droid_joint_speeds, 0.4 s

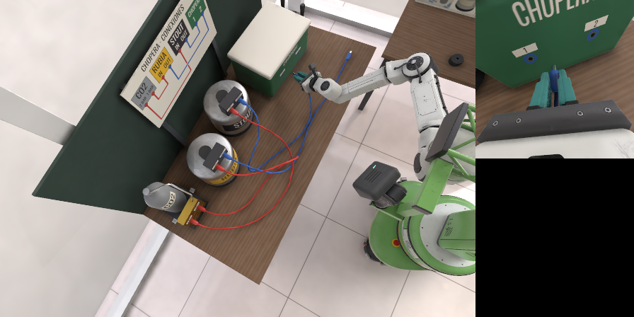R joints 68 85 -130 95 -3 -42 -66, 940 -279 102, 79 -29 -54, -33 -94 1, 17. Torso joints 403. Base. Camera 627 428 1436, 27 -15 -95, -86 -49 -16

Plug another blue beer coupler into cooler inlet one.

[0.08, -0.04, 0.06, -0.08, -0.30, 0.52, -0.10, 1.00, 0.000, 0.000, 0.000, 0.000]
